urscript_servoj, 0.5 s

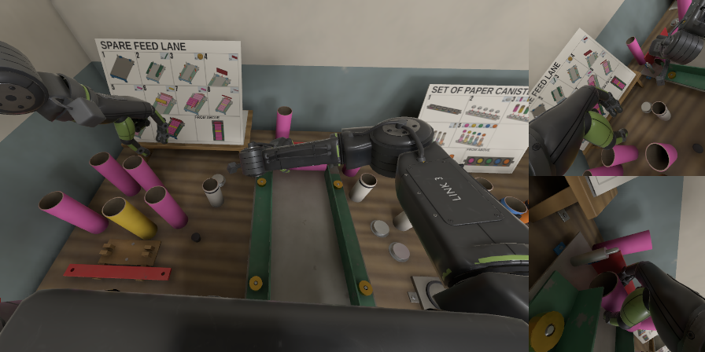R joints 80 5 -109 87 33 -100 82, 524 -52 89, 13 -56 -82, 99 -1 17, 47, tips 15 13 124, 24 75 125, 6 76 125, -10 43 56, -22 42 51. L joints 99 82 -81 130 87 -69 26, 391 271 290, -1 0 -100, -91 42 1, 30, tips 15 -24 124, 23 -69 125, 6 -69 125, -10 -40 66, -21 -39 60. Torso joints 470. Base. Head 3 55. Camera 95 6 608, 57 3 -82, 5 -100 0
servoj([1.3976, 0.0841, -1.9091, 1.5202, 0.5674, -1.7531, 1.4343]) # right
rq_move(129) # right
set_thumb([0.015, 0.013, 0.124]) # right
set_index([0.024, 0.075, 0.125]) # right
set_middle([0.006, 0.076, 0.125]) # right
set_ring([-0.010, 0.043, 0.056]) # right
set_little([-0.022, 0.042, 0.051]) # right
servoj([1.7207, 1.4289, -1.4143, 2.2750, 1.5118, -1.2119, 0.4616]) # left
rq_move(175) # left
set_thumb([0.015, -0.024, 0.124]) # left
set_index([0.023, -0.069, 0.125]) # left
set_middle([0.006, -0.069, 0.125]) # left
set_ring([-0.010, -0.040, 0.066]) # left
set_little([-0.021, -0.039, 0.060]) # left
set_torso([0.470])
set_base([0.000, 0.000, 0.0000])
set_head([0.0513, 0.9579])

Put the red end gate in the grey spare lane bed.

servoj([1.3716, 0.0783, -1.9205, 1.5008, 0.5484, -1.7411, 1.4448]) # right
rq_move(169) # right
set_thumb([0.016, 0.032, 0.122]) # right
set_index([0.023, 0.067, 0.124]) # right
set_middle([0.006, 0.067, 0.123]) # right
rq_move(176) # left
set_little([-0.021, -0.040, 0.059]) # left
set_base([0.000, 0.000, -0.0001])
